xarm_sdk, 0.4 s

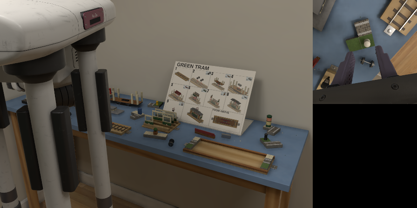R 817 160 102, -1 0 -100, -93 -35 1, 38. Base. Camera -653 -423 655, 92 12 -36, 12 -99 -2
arm.set_servo_cartesian([817.4, 159.7, 102.1, 179.5, -0.1, -69.2])
arm.set_gripper_position(292)
base.move(0.0, 0.0, 0.0)

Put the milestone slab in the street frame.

arm.set_servo_cartesian([811.9, 165.0, 39.6, 179.5, 0.0, -66.6])
arm.set_gripper_position(215)
